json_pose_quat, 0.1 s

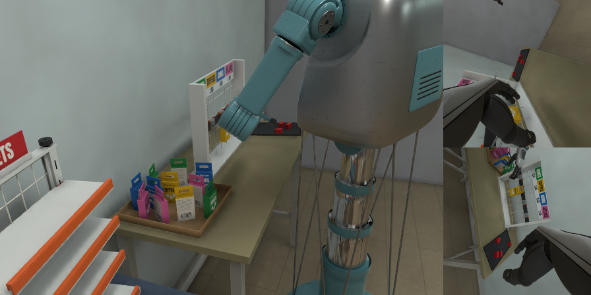R 358 -438 286, 44 -28 -85, 59 80 4, 24, tips 15 20 124, 15 74 126, 6 43 74. L 413 92 181, 40 17 -90, -52 85 -7, 72, tips 15 -3 124, 24 -90 125, 6 -90 125. Base. Camera -557 990 703, 71 -57 -40, -64 -77 -4
{"right": {"position": [0.358, -0.438, 0.286], "rotation": [0.262, 0.306, 0.913, -0.067], "gripper": 0.024, "thumb": [0.015, 0.020, 0.124], "index": [0.015, 0.074, 0.126], "middle": [0.006, 0.043, 0.074]}, "left": {"position": [0.413, 0.092, 0.181], "rotation": [0.222, -0.270, 0.937, 0.027], "gripper": 0.072, "thumb": [0.015, -0.003, 0.124], "index": [0.024, -0.090, 0.125], "middle": [0.006, -0.090, 0.125]}, "base": [0.000, 0.000, 0.000]}

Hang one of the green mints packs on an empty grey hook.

{"right": {"thumb": [0.016, 0.019, 0.124]}, "left": {"position": [0.390, 0.139, 0.174], "rotation": [0.249, -0.268, 0.930, 0.027], "index": [0.024, -0.089, 0.125], "middle": [0.006, -0.089, 0.125]}}
